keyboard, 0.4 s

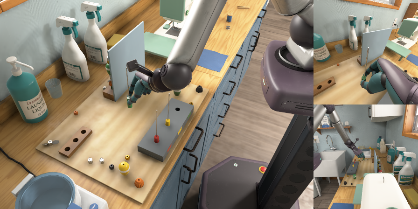R -81 593 635, -50 86 -7, -13 0 99, 3, tips 15 34 124, 15 61 125, 7 44 64, -10 42 57, -22 41 52. Base. Camera 1608, 0 70 72, 100 0 0

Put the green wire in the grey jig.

> d85 r2 w31 x3
